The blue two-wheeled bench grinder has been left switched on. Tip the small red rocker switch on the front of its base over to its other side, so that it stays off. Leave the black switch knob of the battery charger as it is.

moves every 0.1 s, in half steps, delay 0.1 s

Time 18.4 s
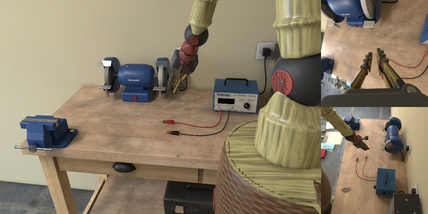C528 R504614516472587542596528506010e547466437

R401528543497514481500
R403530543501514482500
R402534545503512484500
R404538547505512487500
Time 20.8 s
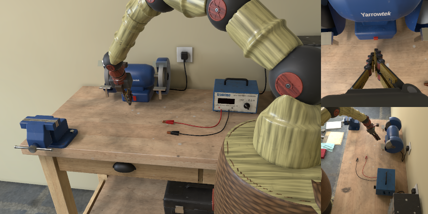C528 R453644550509588547598500482000e503517458

hold
hold
R505502507
R507508518
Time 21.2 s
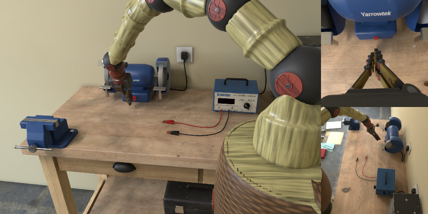C528 R453645550509588547598500482000e503517458

R509514526
R508512532
R509508528
R508502524
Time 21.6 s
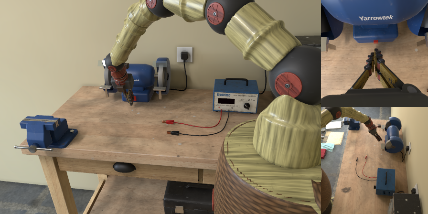C528 R454648557509588547598500482000e504523462

R507496520
R505494517
R506496511
R506498509
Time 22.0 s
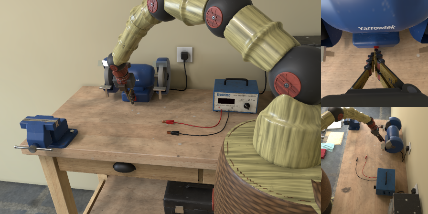C528 R454648561509588547598500482000e504524464

hold
R504498509
hold
hold
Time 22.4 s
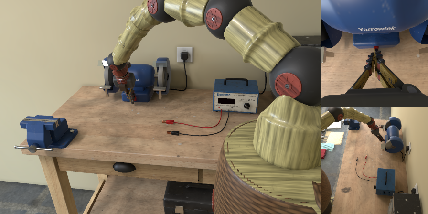C528 R455648561509588547598500482000e504525464

R501494492502500500540
R497488473502500500540
R492478444500500500540
R488466423500500500540
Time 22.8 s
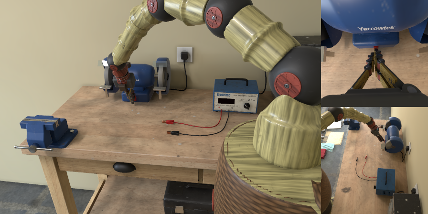C528 R454648558509588547598500482000e504521462

R485450414500500500540
R487442414500500500540
R488434423500500500540
R490430431500500500540
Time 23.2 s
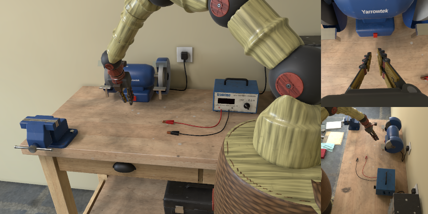C528 R452640543508587548598500482024e503511454

R491430439498500500540
R493432450498502500540
R493440460498502498540
R498448469498500498540
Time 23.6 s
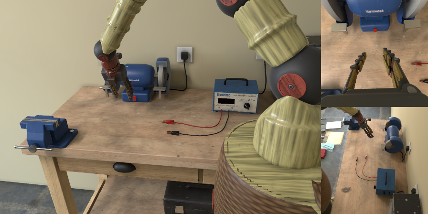C528 R449627531508587548598501482060e504498445

R498462479498500500540
R500474488500500500540
R501486492500500500540
R501494494500500500536
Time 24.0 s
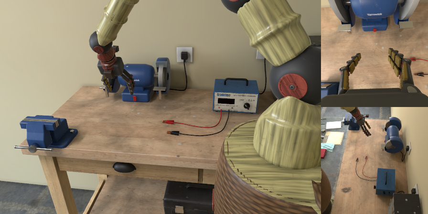C528 R449619527509587548598500482096e506492441

hold
hold
hold
hold
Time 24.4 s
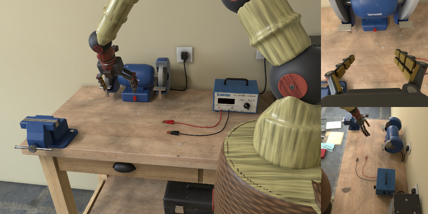C528 R448619526509588548598500482132e506492441

hold
hold
hold
hold
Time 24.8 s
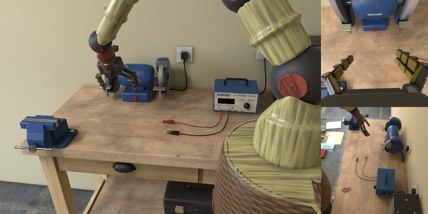C528 R448619526509588548598500482132e506492441

hold
hold
hold
hold
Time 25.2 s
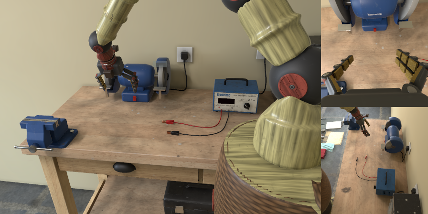C528 R448619526509588548598500482132e506492441

hold
hold
hold
hold
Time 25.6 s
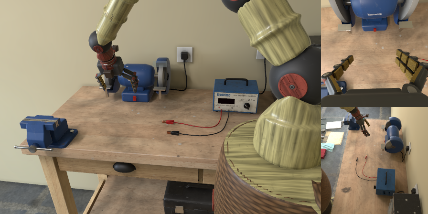C528 R448619526509588548598500482132e506492441

hold
hold
hold
hold
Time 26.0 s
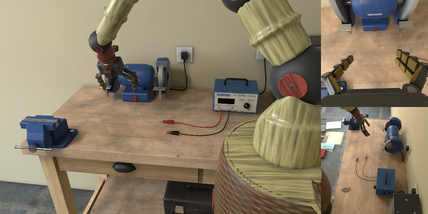C528 R448619526509588548598500482132e506492441

done
